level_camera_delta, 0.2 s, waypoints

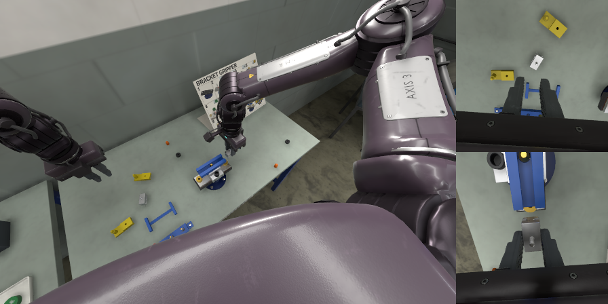R 12 522 344, 0 100 0, -60 0 80, 23. L -399 447 200, 0 100 0, 80 0 60, 21. Base. Camera 678, 0 84 54, 100 0 0

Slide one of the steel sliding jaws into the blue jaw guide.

R495496496500500500477 L500500500
